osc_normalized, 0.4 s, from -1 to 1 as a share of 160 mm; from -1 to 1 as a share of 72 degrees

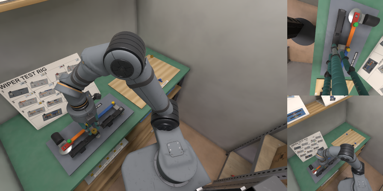R 347 293 119, -4 8 -100, 9 99 8, 35. Camera 10 143 731, 57 -21 -79, -35 -94 0

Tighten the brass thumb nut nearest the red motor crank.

[-0.002, 0.007, -0.008, -0.044, -0.033, 0.223, 0.39]
